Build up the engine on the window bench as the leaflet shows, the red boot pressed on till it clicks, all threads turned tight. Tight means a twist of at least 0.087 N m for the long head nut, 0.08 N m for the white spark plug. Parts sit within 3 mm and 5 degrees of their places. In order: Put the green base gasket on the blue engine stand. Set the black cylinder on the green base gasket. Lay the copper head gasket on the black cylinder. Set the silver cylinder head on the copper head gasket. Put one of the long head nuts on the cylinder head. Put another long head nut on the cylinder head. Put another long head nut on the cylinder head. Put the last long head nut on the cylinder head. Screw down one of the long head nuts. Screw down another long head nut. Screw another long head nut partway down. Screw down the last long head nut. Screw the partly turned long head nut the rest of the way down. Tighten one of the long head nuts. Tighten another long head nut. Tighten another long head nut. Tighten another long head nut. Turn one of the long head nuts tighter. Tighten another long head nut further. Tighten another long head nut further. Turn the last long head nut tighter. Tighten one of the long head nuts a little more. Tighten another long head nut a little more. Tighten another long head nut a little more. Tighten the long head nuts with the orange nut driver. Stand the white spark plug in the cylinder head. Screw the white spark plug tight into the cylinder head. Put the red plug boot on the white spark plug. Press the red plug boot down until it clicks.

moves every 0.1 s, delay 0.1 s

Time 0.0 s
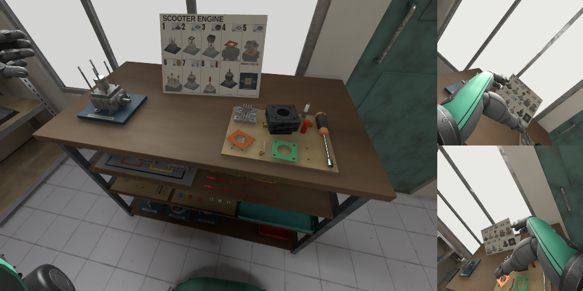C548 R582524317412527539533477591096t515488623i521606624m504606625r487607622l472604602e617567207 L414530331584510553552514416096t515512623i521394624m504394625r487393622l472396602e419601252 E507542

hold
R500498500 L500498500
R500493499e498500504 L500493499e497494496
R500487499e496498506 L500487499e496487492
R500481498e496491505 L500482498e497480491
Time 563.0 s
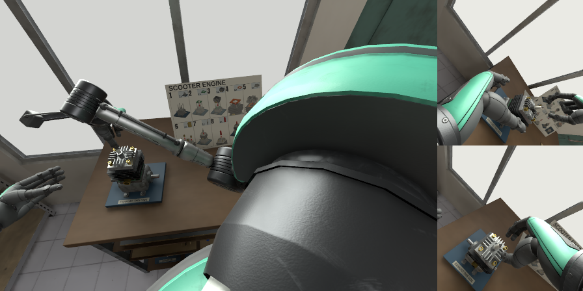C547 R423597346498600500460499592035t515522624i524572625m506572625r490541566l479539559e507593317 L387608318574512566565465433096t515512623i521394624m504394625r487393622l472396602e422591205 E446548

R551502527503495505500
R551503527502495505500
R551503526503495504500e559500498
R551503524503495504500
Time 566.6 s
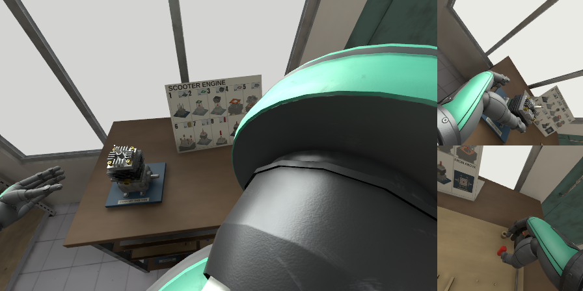C547 R599640368473596500503500600035t515522624i524572625m506572625r490541566l479539559e578588268 L387608318574512566565465433096t515512623i521394624m504394625r487393622l472396602e422591205 E446548

R500507499500501499500
R500515499
R499516499
R499514500
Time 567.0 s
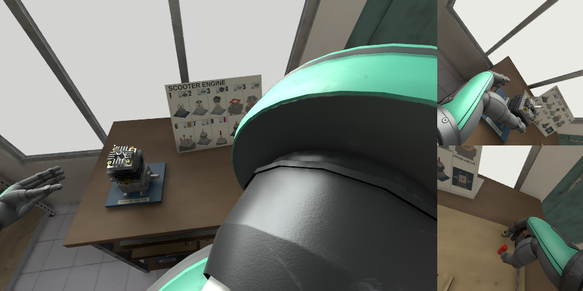C547 R599643368474597501504500600035t515522624i524572625m506572625r490541566l479539559e577589268 L387608318574512566565465433096t515512623i521394624m504394625r487393622l472396602e421591205 E446548

R499513500
R500511500
R500507500
R500502500
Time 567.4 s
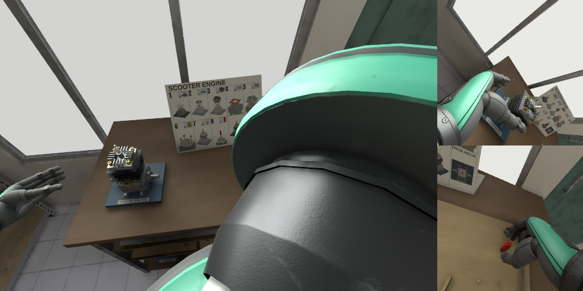C547 R599649368474597501504500600035t515522624i524572625m506572625r490541566l479539559e575590269 L387608318574512566565465433096t515512623i521394624m504394625r487393622l472396602e421591205 E446548

hold
hold
Rt500505500i500496500m500495500
R501500501
Rt500505500i500496500m500495500
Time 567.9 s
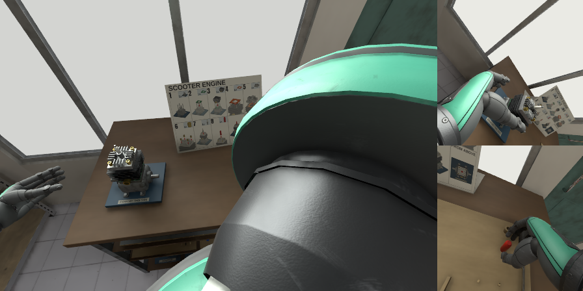C547 R599649368474597501504500600034t515522624i524572625m506571625r490541566l479539559e575590270 L387608318574512566565465433096t515512623i521394624m504394625r487393622l472396602e422591205 E446548

Rt500504500i500496500m500495500
Rt500504500i500496500m500495500
Rt500504500i500496500m500495500
Rt500504500i500496500m500495500
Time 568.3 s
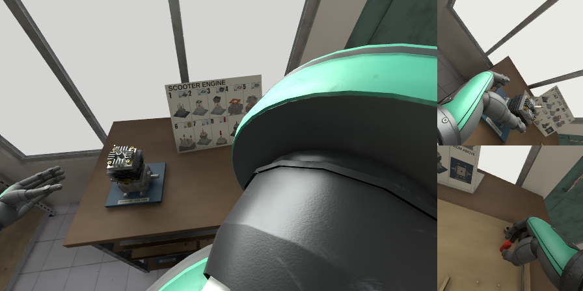C547 R599649368474597501504500600022t515528624i524566625m506564625r490541566l479539559e575590270 L387608318574512566565465433096t515512623i521394624m504394625r487393622l472396602e421591205 E446548

Rt500504500i500496500m500495500
Rt500504500i500496500m500495500
Rt500504500i500496500m500495500
Rt500499500i500495500m500495500
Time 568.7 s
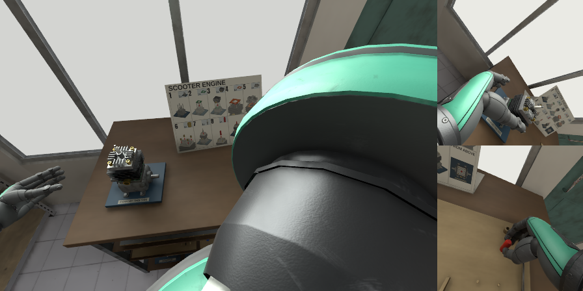C547 R599649368474597501504500600013t515532625i524562625m506559626r490541566l479539559e575590270 L387608318574512566565465433096t515512623i521394624m504394625r487393622l472396602e422591205 E446548

Rt500505498i500498499m500498498
Rt501513496i499497498m500496497r500500498l500500498
Rt502520493i499495497m500495496r500500497l501500497
Rt502518494m500493497
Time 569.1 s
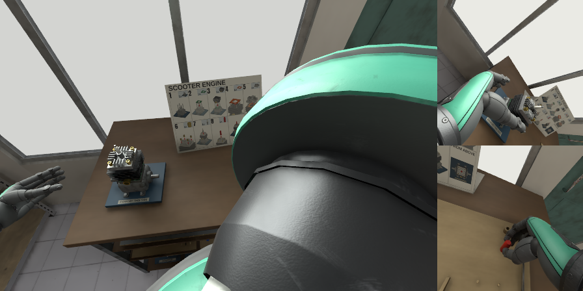C547 R599649368474597501504500600011t515533624i524560625m506557625r490541565l478539559e575590270 L387608318574512566565465433096t515512623i521394624m504394625r487393622l472396602e422591205 E446548

Rt501516495i499492498r500500497l501501497
R500499500t501515495r500500497
R500495500m499491496l500500498
R500490500r500500497l500500498
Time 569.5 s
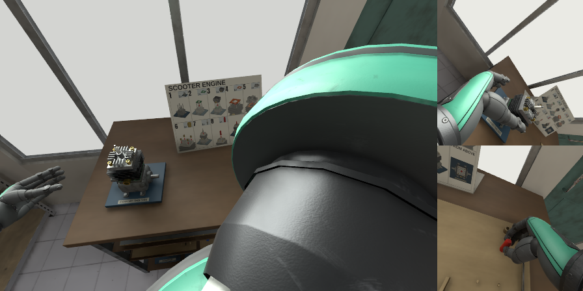C547 R599649368474597501504500600009t515535624i524561625m506558625r490541561l479540555e575590270 L387608318574512566565465433096t515512623i521394624m504394625r487393622l472396602e421591205 E446548

R500484500
R500480500m500492496r500501497l500501498
R500480500
R500482500
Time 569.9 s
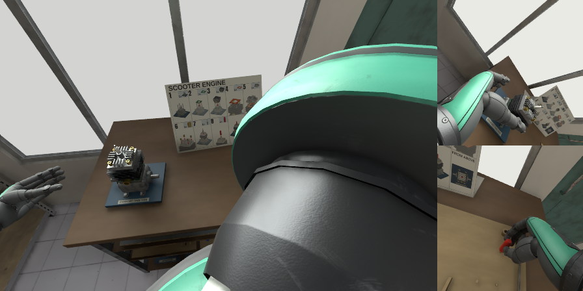C547 R599643368475597501504500600008t515535624i524561625m506556625r491541559l479540553e577589268 L387608318574512566565465433096t515512623i521394624m504394625r487393622l472396602e421591205 E446548

R500487500i498491497m500493496r499501498l500501499
hold
hold
hold
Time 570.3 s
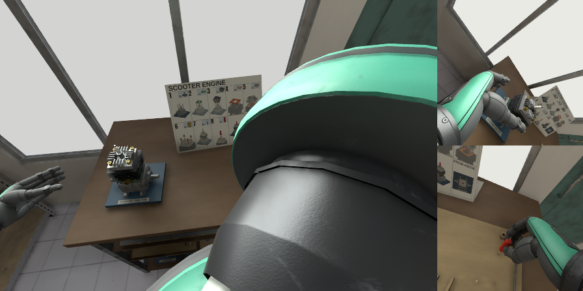C547 R599638368475597501504500600008t515535624i524561625m506557625r490542556l478542552e578587267 L387608318574512566565465433096t515512623i521394624m504394625r487393622l472396602e422591205 E446548

hold
R496489499501499500500
R489479499501497500500
R474478498502493499500
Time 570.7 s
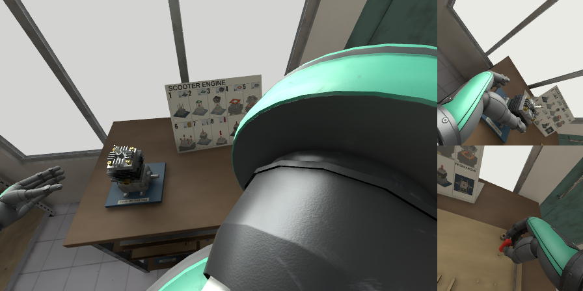C547 R598635368474597501503499600009t515535624i524561625m506557625r490542556l478542551e578587267 L387608318574512566565465433096t515512623i521394624m504394625r487393622l472396602e421591205 E446548

R459482498503489499500
R450484497503487499500
R448484497503486499500
R448484497503486499500
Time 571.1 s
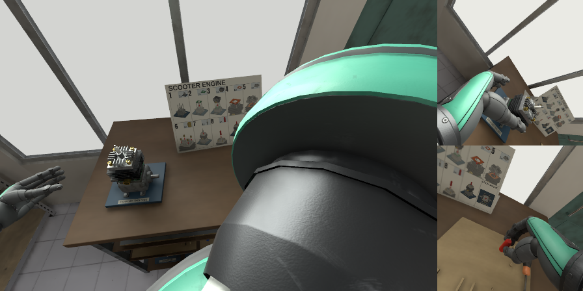C547 R580627366476597501486496599009t515535624i524561625m506557625r490542556l478542551e577587262 L387608318574512566565465433096t515512623i521394624m504394625r487393622l472396602e422591205 E446548

R449484497503486499500
R449485497503486500500t502514495r500501499
R448485497503486500500
R448485497503487500500
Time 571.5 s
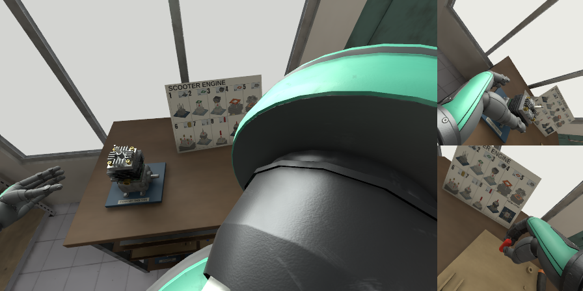C547 R558620365477597501466491594009t515535624i524561625m506557625r490542556l478542551e575588260 L387608318574512566565465433096t515512623i521394624m504394625r487393622l472396602e421591205 E446548

R448485497503487501500
R448485497502488501500
R448485497501489501500
R448486497501489501500
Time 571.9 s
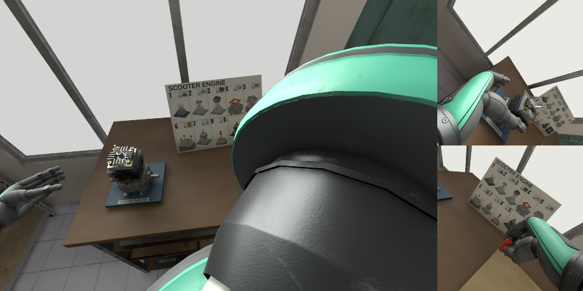C547 R535614363477597500449488585009t516535624i524561625m506557625r490543556l478542551e574589262 L387608318574512566565465433096t515512623i521394624m504394625r487393622l472396602e422591205 E446548

R448486497501488502500e505500521
R448485497502488502500e511496525
R448485497502489502500e507498529
R448486496501489502500e498504533
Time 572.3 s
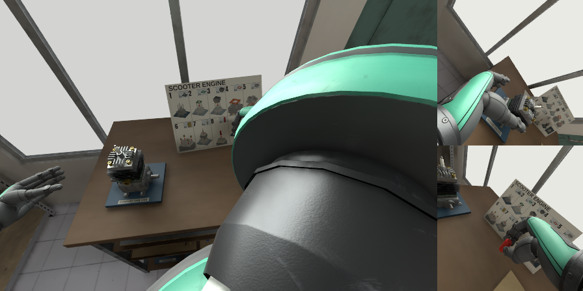C547 R513608361476597498435485575009t516535624i524561625m506557625r490543556l478542551e576589272 L387608318574512566565465433096t515512623i521394624m504394625r487393622l472396602e422591205 E446548

R447485496501489501500
R447485496501488501500
R448485496502488502500
R448486495502489502500
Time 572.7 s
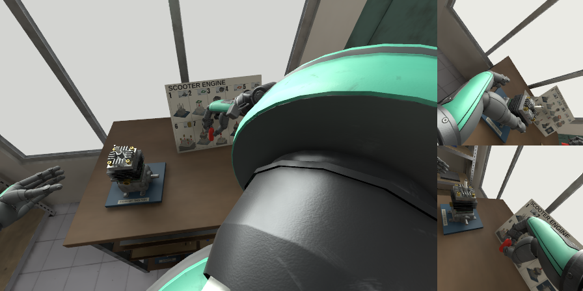C547 R490602359475597496424483562009t516535624i524561625m506557625r490543556l478542551e574591288 L387608318574512566565465433096t515512623i521394624m504394625r487393622l472396602e422591205 E446548

R448486494501489502500t502514495i497490496m500493497
R448486493500490501500
R447486493500492500500
R447486492499493500500
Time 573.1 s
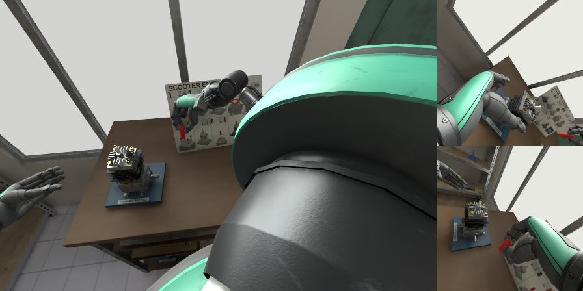C547 R468596356476597493415482550009t516535624i523561625m506556625r490543556l478542551e567591306 L387607318574512566565465433096t515512623i521394624m504394625r487393622l472396602e421591205 E446548

R447487490498494499500e462495537
R447487489498495499500e457496533
R447487488498495499500e454495528
R447488487498494499500e450496522
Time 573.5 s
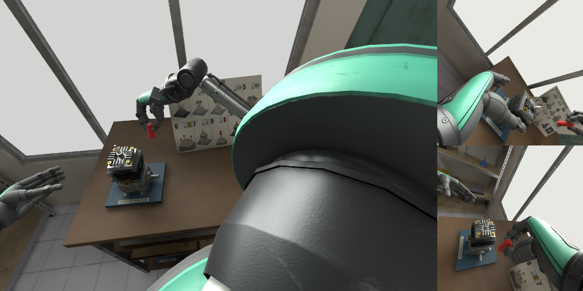C547 R446591352479597489411486542009t516535624i523561625m506556625r490543556l478542551e551588323 L387608318574512566565465433096t515512623i521394624m504394625r487393622l472396602e422591205 E446548

R448488487498494499500
R452491488498495499500
R458494490498496500500
R474504493499497500500
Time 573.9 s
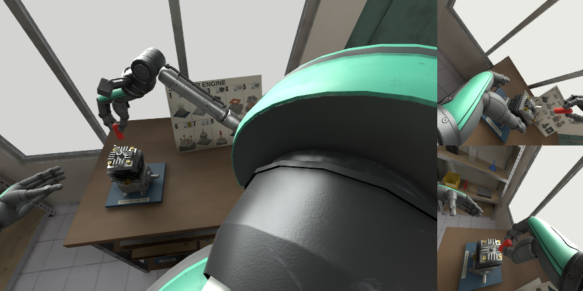C547 R425587346483597485407490535009t516534624i523561625m506556625r490543556l478542551e530585331 L387608318574512566565465433096t515512623i521394624m504394625r487393622l472396602e422591205 E446548

R490512497
R499510499
hold
hold
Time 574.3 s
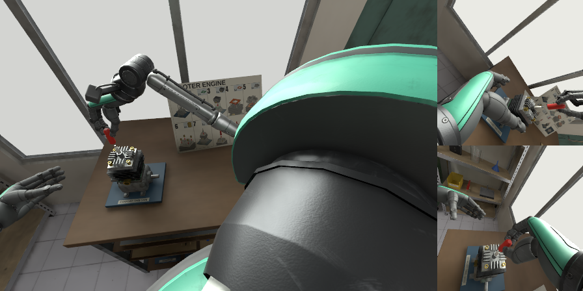C547 R421591345484597484406490534009t516534624i523561625m506556625r490543556l478542551e524586331 L387608318574512566565465433096t515512623i521394624m504394625r487393622l472396602e422591205 E446548

Rt500515495i499491497m499495498
hold
hold
R499500500501500499500
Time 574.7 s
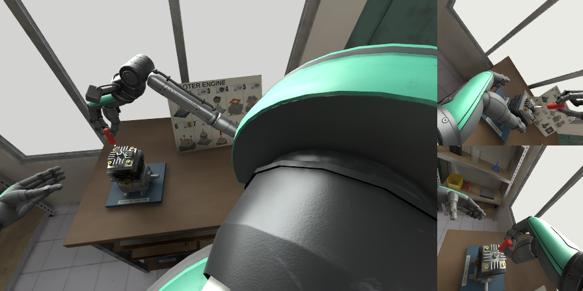C547 R421591345484597484406490534008t516535624i524561625m506556625r490543556l478542551e525586331 L387608318574512566565465433096t515512623i521394624m504394625r487393622l472396602e422591205 E446548

R498502499503500497500
R497503499503500497500
R498504499
R500505500
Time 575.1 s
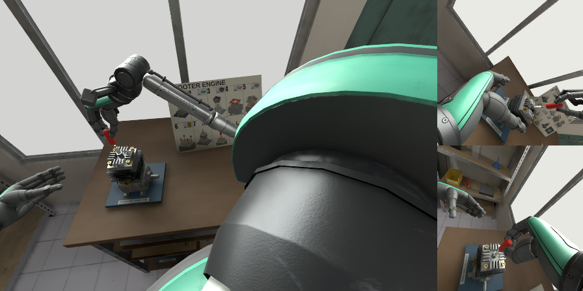C547 R420592345487598487406492534008t515535624i524561625m505556625r490543556l478542551e523585331 L387608318574512566565465433096t515512623i521394624m504394625r487393622l472396602e422591205 E446548

R501505500
R501505500
R500505500
R500505500
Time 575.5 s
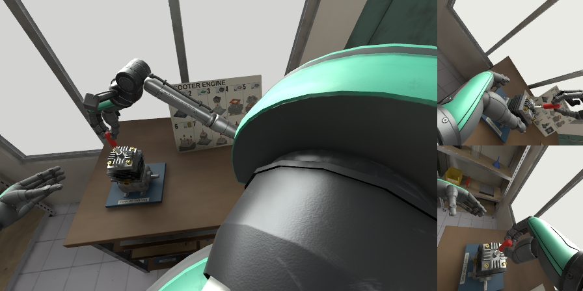C547 R420594345487598487406492533008t515535624i524561625m505556625r490543556l478542551e524586330 L387608318574512566565465433096t515512623i521394624m504394625r487393622l472396602e422591205 E446548

R500505500
R500505500
R500505500
R500505500
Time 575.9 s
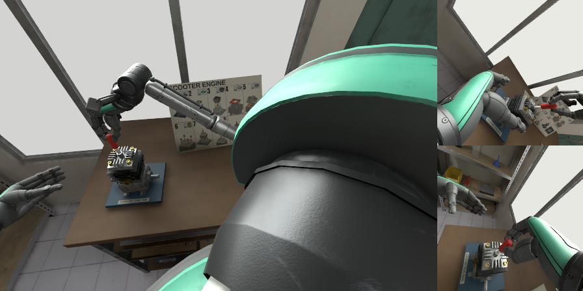C547 R420596345487598487406492533008t515535624i524561625m505556625r490543556l478542551e524587330 L387608318574512566565465433096t515512623i521394624m504394625r487393622l472396602e422591205 E446548

R500505500500500499500
R500506500
R500506500
R500506500
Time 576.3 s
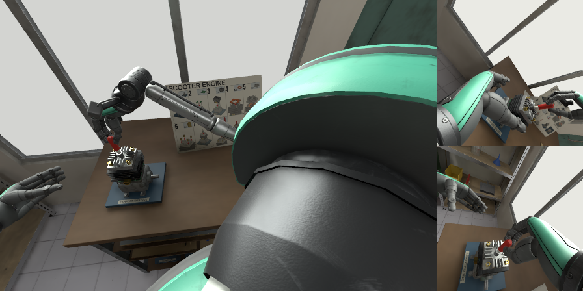C547 R420599345488598487406492533008t515535624i524561625m505556625r490543556l478542551e525587330 L387608318574512566565465433096t515512623i521394624m504394625r487393622l472396602e422591205 E446548

R500505500
R500505500
R500505500
R500504500
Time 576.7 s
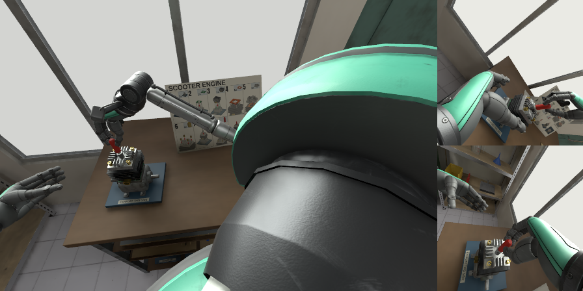C547 R420601345488598487406493533008t515535624i524561625m505556625r490543556l478542551e525588329 L387608318574512566565465433096t515512623i521394624m504394625r487393622l472396602e422591205 E446548

hold
hold
hold
Rt502525490i497485494m500490495r500500501
Rt505537480i496478490m499484490
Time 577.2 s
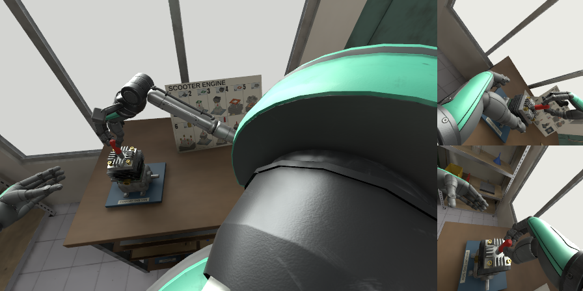C547 R420602345488598487406492533008t515535624i524561625m505556625r490543556l478542551e526588329 L387608318574512566565465433096t515512623i521394624m504394625r487393622l472396602e422591205 E446548

Rt505538479m499483490
Rt505539479i498476489m498482489r500501500
Rt506536481
Rt507531482i502484493m498487493
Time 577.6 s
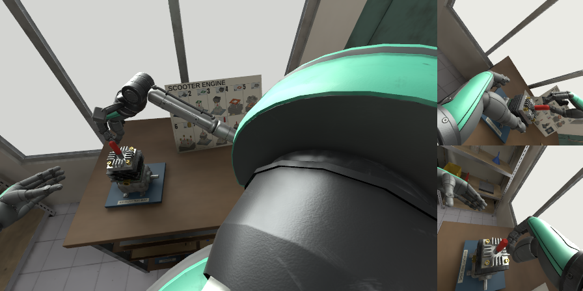C547 R420602346487598488406492534000t514545620i518554623m506551622r490543557l478542551e526588328 L387608318574512566565464433096t515512623i521394624m504394625r487393622l472396602e422591204 E446548

R500500493500500500500t507530482r500500499
R500502494i501484493m499485492
R501503492t504523485m499487493
R502504494t503519488
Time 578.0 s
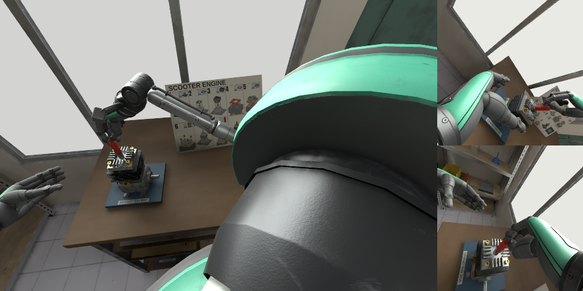C547 R420602346487598488406492534000t516557616i525555624m505542617r490543556l478542551e526588328 L387608318574512566565464433096t515512623i521394624m504394625r487393622l472396602e422591204 E446548

R502505495i495481492m500494498
R502507495t499484508i499504501m501511508r500497510l501497508
R501508495t499488506i499500500m501510506
R501509494t501503499i497492497m500502502r500499506l500499505
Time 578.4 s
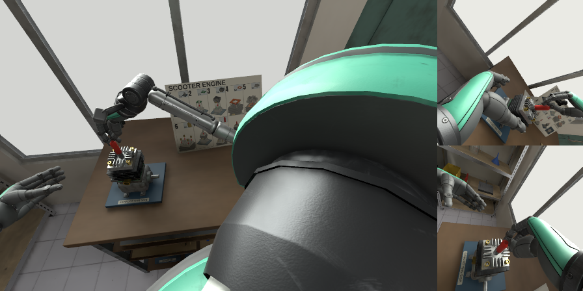C547 R420603346486598488407491534000t516557617i525558625m505542619r490541560l479540555e526588328 L387608318574512566565465433096t515512623i521394624m504394625r487393622l472396602e422591205 E446548

R501510494t503516490i496481492m500494497r500501498l500501499
R501511494t504520486i495478490m499491495r500500497l501500497
R501509493r500500497l501501498
Ri494482492r500500497l501501498
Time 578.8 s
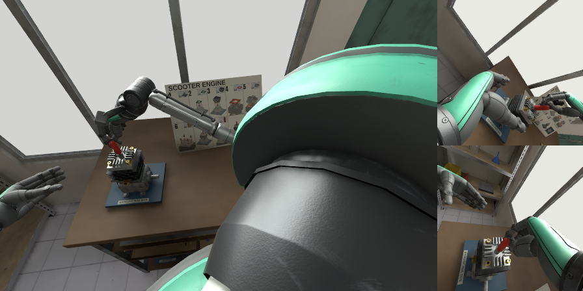C547 R420605346487598488406492534000t517561616i526556624m505541619r490541562l479539556e526588328 L387608318574512566565464433096t515512623i521394624m504394625r487393622l472396602e422591205 E446548

Rl500500498
R501499499500500500500t503513491i494482492r500500497l500500498
Rt505513491m500497499l500500498
Ri499481491r500501497l500501498
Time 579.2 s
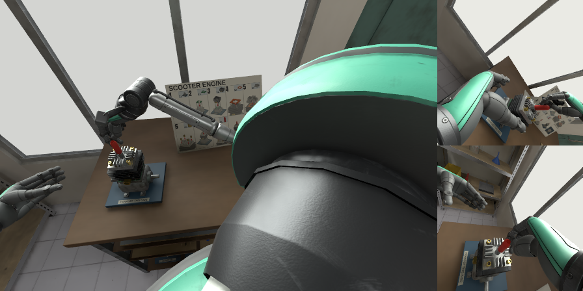C547 R419604347486598487407491534000t514564614i520556624m505537616r490541559l479540554e526589328 L387608318574512566565465433096t515512623i521394624m504394625r487393622l472396602e422591205 E446548

Rt506514490i499480491l500501498
Rm499497498
R501500500i496481492m499496497r499501499l500501499
R501500503
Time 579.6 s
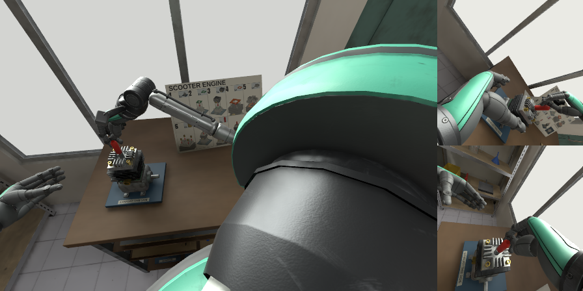C547 R419605347486598488407491535000t517565614i525554624m505538617r490542556l478541551e527588328 L387608318574512566565464433096t515512623i521394624m504394625r487393622l472396602e422591205 E446548

R501499506r499502499
R500497508t505514489i498482491
R498493507
R498484504
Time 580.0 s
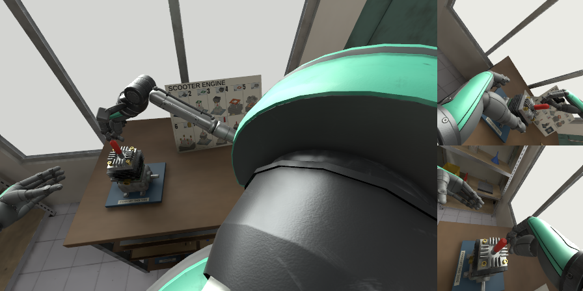C547 R419604350486598488406491534000t515565614i523553623m505536616r490543556l478542551e525588329 L386608318574512566565465433096t515512623i521394624m504394625r487393622l472396602e421591205 E446548

R498478500501501501500t504514490i496485493
R497481497505504504500
R496486495508506507500t503513491i496486494m500497499
R496491494510508509500t502506497i499490495m499501501r500501498l500501498
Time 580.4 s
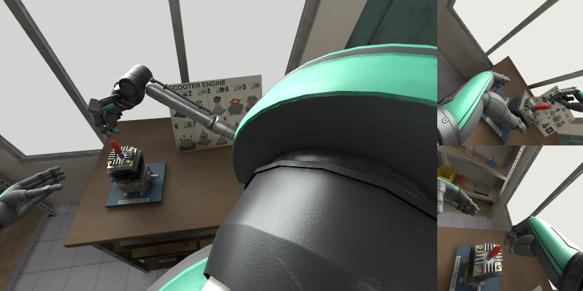C547 R418596350482598493408486537000t515565613i522552623m505536616r490543556l478542551e524586330 L387608318574512566565465433096t515512623i521394624m504394625r487393622l472396602e422591205 E446548

R496494495511509510500t501499501i500493496m499504502
R495495494511509510500t500492505i501497497m499507503r500501498
R494496493511509509500t496485509i500502500m499510505r500501498l500501498
R494497494510508508500t498480510i501506501m499511505r500501499l500500499
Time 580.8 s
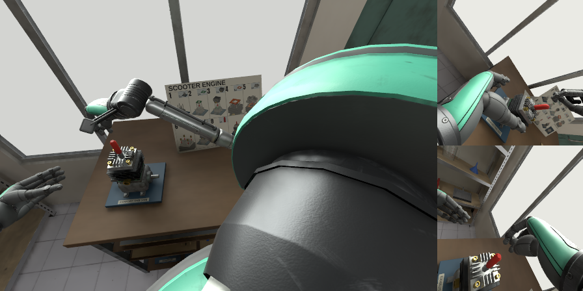C547 R415593348468594512417467545000t515563615i524550621m505541618r490544554l478543549e527591325 L387608318574512566565465433096t515512623i521394624m504394625r487393622l472396602e421591205 E446548

R495497496508506507500i501506502r500499502l501499502
R497498496506504505500r500498504l501498504
R499498498504503504500i501504502r500498505l501498505
R500499499t497485505i502503501r500499504
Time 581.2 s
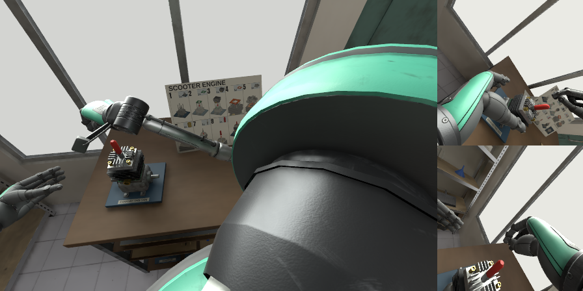C547 R413592347461589524425454547000t515559619i525553622m504545620r490542556l478542551e528595320 L387608318574512566565465433096t515512623i521394624m504394625r487393622l472396602e422591205 E446548

R500500500i502503501l501499502
Rt496485505r500500502l501499501
Ri501504502m499505503
Rl500500501
Rt496486504i503504502m499504502
Rt502491503i503510503m499505503
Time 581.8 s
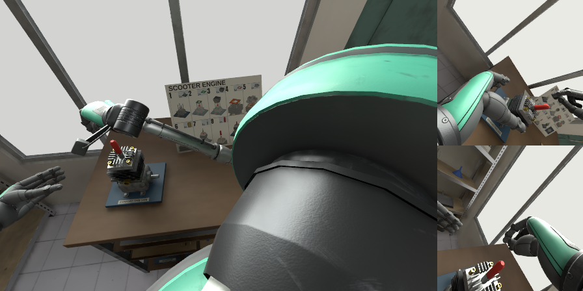C547 R413592347460588525426453548000t515557619i526554623m504545620r490542560l479540554e528596319 L387608318574512566565465433096t515512623i521394624m504394625r487393622l472396602e422591205 E446548

Rt525500497i505531503m500524510r500496508l501499502
Rt539517484i506559494m498557510r498509542l500499521
Rt539535468i502575474m498586491r494554559l492522546
Rt516544459i499555474m500583473r493597535l483565540
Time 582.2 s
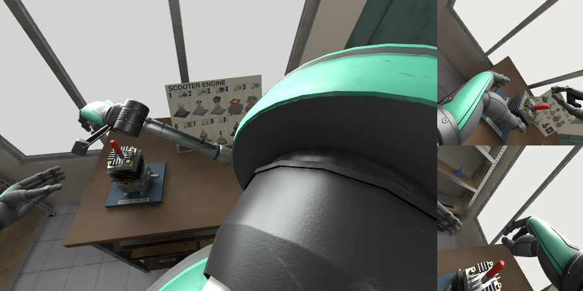C547 R413592347460588525426453548006t538556618i532585627m503569630r490537573l479538559e528596319 L387608318574512566565465433096t515512623i521394624m504394625r487393622l472396602e422591205 E446548

Rt503535465i498529479m501554471r494596497l480582511
Rt497520480i496508492m502522482l486560488
Rt497508493i497506494m501506493l496526483
Rt497503499i497504496r500505494l501507493
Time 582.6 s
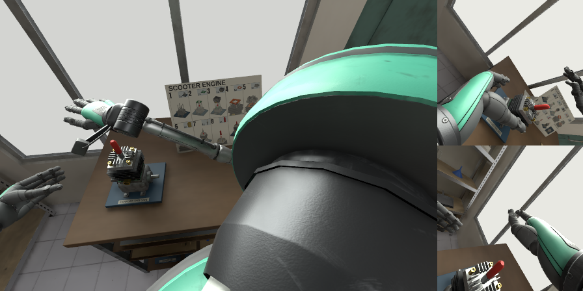C547 R413592347460588525426453548030t556601575i531640600m503652604r483640603l460615593e528596319 L387608318574512566565465433096t515512623i521394624m504394625r487393622l472396602e422591205 E446548

R500508500t499501501l501504496
R500521500t498501501i499500500
R499531500m501500500
R499536501t500501499i499499500
